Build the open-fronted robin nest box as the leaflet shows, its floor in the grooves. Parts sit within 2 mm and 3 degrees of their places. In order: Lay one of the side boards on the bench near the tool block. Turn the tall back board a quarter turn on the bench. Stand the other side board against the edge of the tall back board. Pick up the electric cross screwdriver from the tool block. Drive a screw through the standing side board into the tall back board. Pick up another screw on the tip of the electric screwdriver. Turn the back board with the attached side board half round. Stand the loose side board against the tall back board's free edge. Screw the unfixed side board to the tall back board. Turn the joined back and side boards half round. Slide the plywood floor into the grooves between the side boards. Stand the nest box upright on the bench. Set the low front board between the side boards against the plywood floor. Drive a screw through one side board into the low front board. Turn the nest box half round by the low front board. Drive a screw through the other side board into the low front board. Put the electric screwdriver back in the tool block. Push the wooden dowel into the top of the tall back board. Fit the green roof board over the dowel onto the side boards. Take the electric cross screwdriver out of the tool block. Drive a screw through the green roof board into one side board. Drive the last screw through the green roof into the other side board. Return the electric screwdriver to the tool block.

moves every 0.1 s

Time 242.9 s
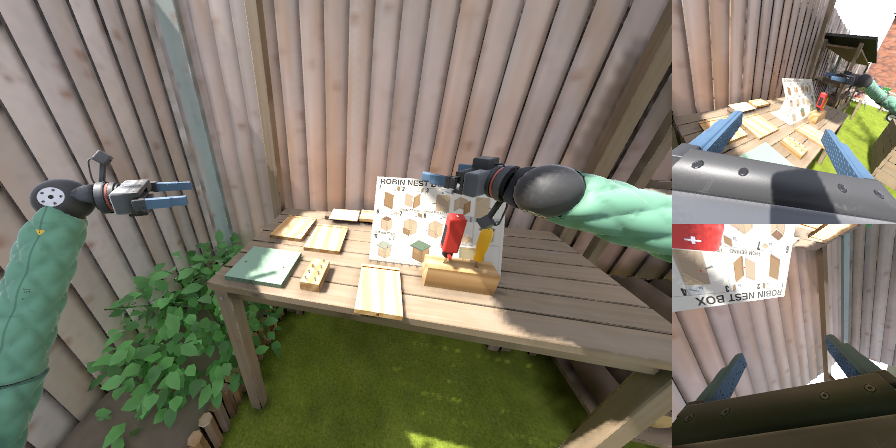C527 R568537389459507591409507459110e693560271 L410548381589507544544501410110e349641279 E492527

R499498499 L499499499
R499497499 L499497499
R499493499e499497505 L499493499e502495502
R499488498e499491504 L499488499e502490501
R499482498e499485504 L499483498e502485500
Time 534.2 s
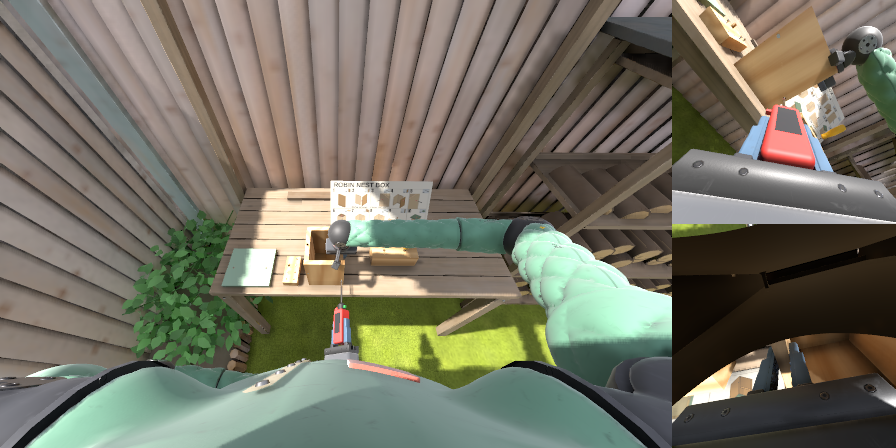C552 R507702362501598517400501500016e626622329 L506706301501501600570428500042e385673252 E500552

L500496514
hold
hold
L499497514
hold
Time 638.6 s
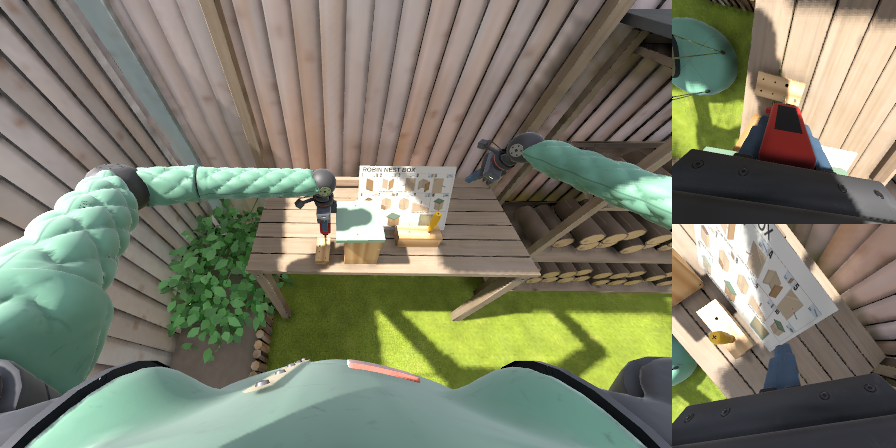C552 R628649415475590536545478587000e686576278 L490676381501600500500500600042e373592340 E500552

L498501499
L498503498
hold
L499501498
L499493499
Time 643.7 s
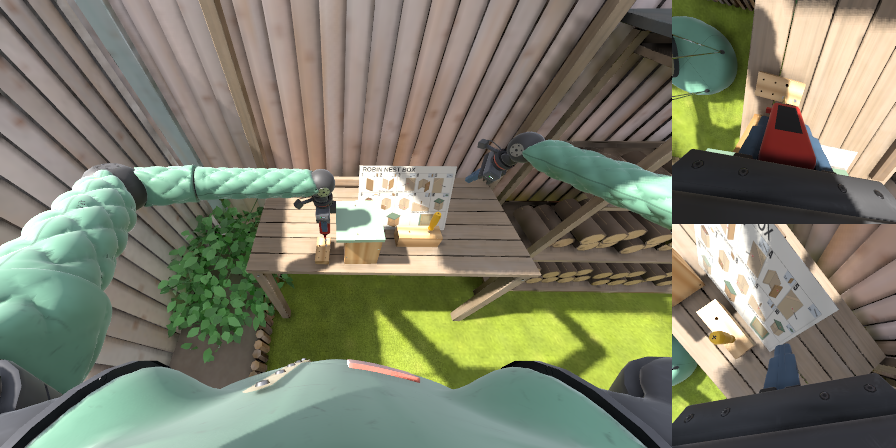C552 R628649415475590536545478587000e686576278 L490676380502600501500499600042e372591340 E500552

L500499501
L500499501
L499499501
L498499500
L498500499
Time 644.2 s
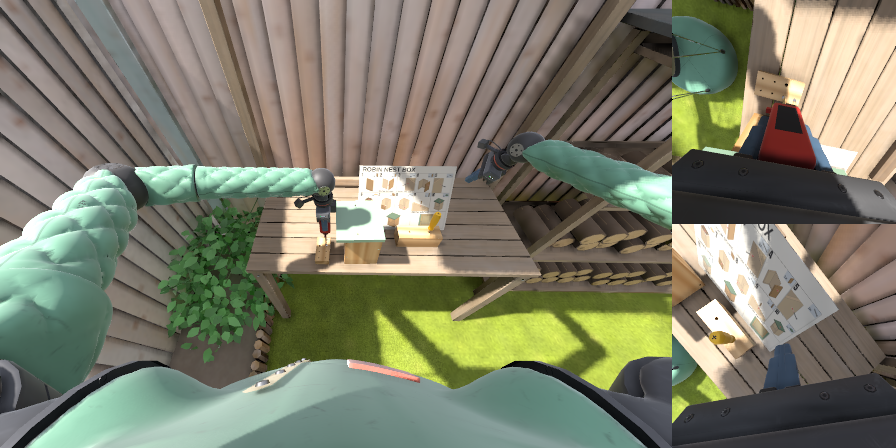C552 R628649416475590536545478587000e686576278 L490676381502600500500500600042e372591340 E500552

L498500498
L498501498
L498502498
hold
L499501498
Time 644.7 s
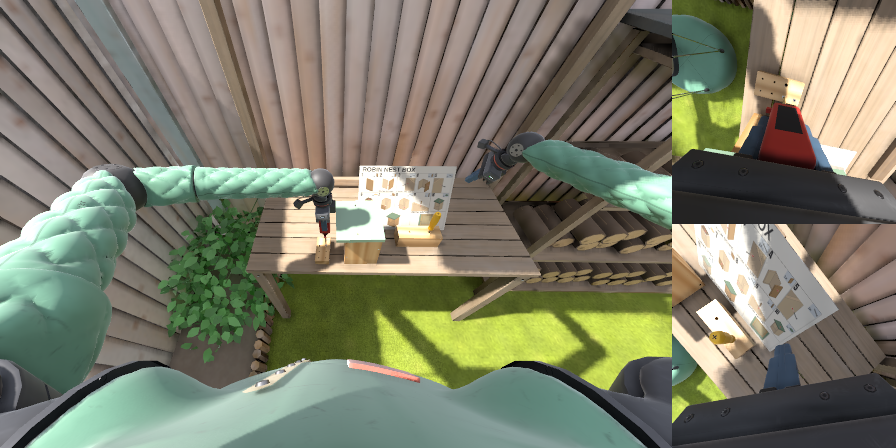C552 R628648416475590536545478587000e686576278 L490676381502600501500499600042e372591340 E500552

L499493498
L499483498
L499474499
L499473499
L499473498e504488506
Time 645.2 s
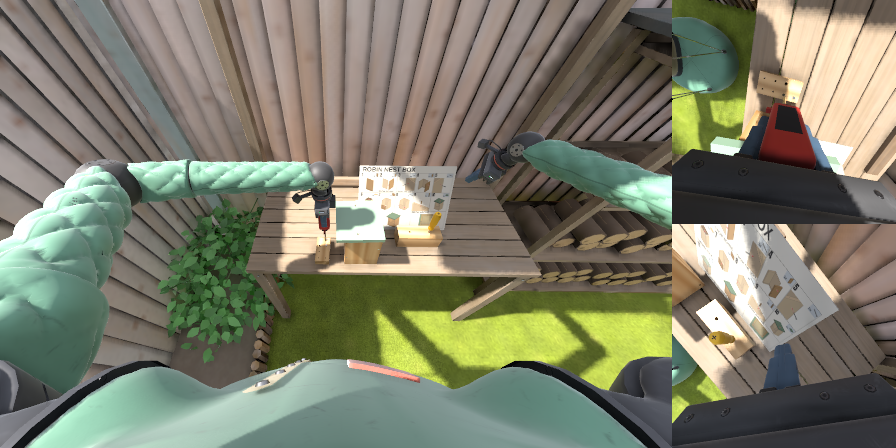C552 R628648415475590536545478587000e686576278 L490668381502600501500499600042e371588340 E500552

L499475498e502488505
L499484499
L499493500
hold
hold
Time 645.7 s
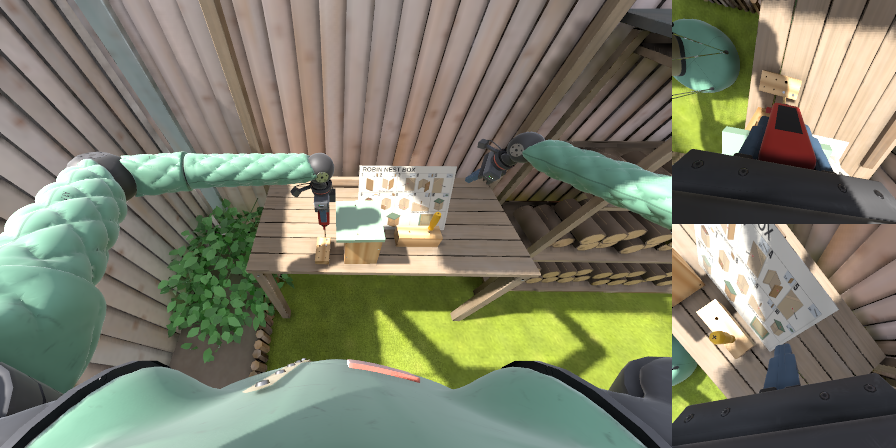C552 R628649415475590536545478587000e686576278 L490662381502600501500499600042e370584341 E500552

hold
hold
L496497496495502501500
L494497495490504502500
L497498498494503501500
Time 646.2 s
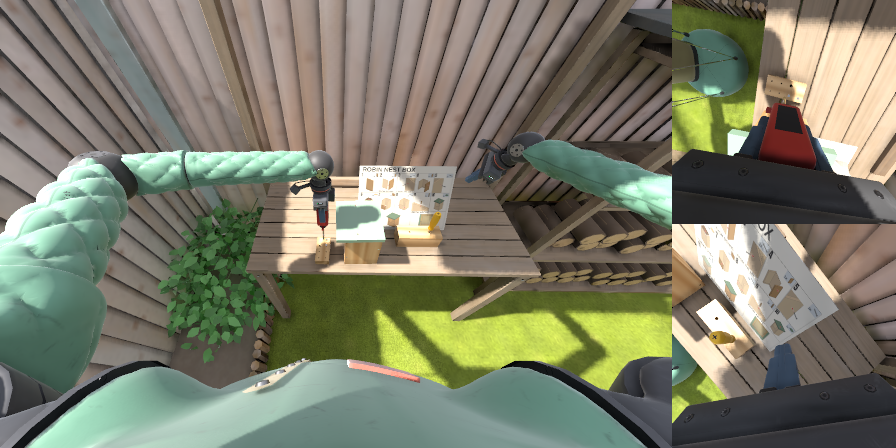C552 R628648415475590536545478587000e686576278 L489661380500600492503508600042e371584341 E500552

L502502500501500500500
L504508501506497499500
L504513501507497499500
L502512500505498499500
L501509499
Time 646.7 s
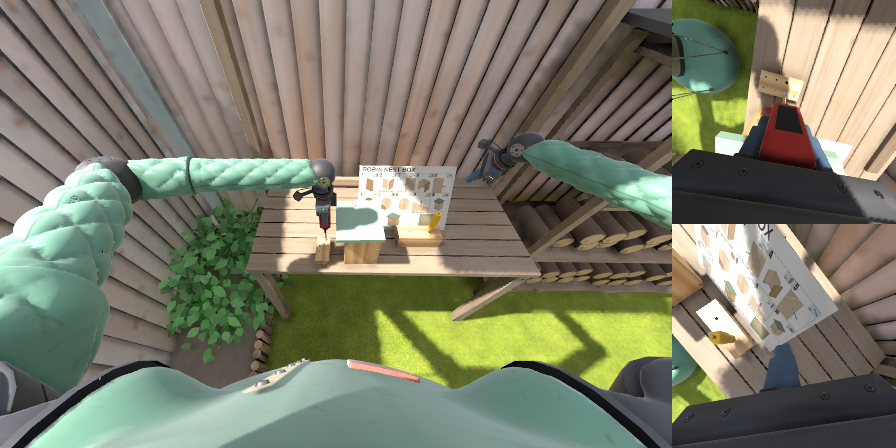C552 R628648415475590536545478587000e686576278 L491667381502600500499500600042e372587341 E500552

L499507499
L499505499
L499504499
L499503499
L499502499
